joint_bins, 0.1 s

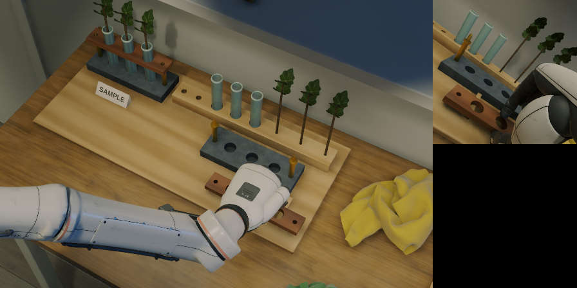R joints 63 23 105 67 46 -121, 500 -496 43, 31 -7 -95, 92 -24 31, 12, tips 22 43 176, 22 92 178, 9 62 94, -14 58 84, -30 58 76. Torso joints 428. Camera -172 -603 1194, 56 15 -81, 26 -97 0

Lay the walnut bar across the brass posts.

127 128 127 128 128 129 0 128 128 128 128 128 128 128 128 128 128 128 128 128 128 128 128
